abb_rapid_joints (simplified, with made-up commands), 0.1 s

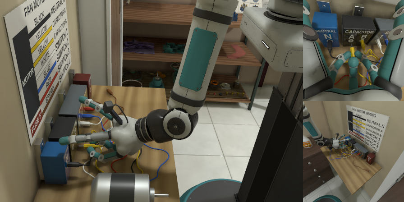R joints -44 64 102 66 -53 117, 607 276 54, 84 -21 -51, -51 -65 -57, 84, tips 0 -119 127, 112 -36 129, 7 7 145, 12 -17 93, -13 -5 145. Torso joints 863. Base. Camera 492 847 556, -4 -85 -53, -100 1 7
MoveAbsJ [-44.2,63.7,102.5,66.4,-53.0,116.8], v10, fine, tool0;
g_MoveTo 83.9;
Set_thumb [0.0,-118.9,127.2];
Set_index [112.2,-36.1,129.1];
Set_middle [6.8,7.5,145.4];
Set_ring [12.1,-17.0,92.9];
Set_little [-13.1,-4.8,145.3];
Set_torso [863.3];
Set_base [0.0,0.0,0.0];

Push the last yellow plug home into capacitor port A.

MoveAbsJ [-43.6,64.3,101.4,66.1,-52.9,116.3], v50, fine, tool0;
g_MoveTo 68.9;
Set_thumb [0.0,-118.9,127.1];
Set_index [112.2,-36.0,129.2];
Set_middle [0.1,2.5,140.8];
Set_ring [12.0,-16.9,93.0];
Set_little [-4.8,0.3,140.3];
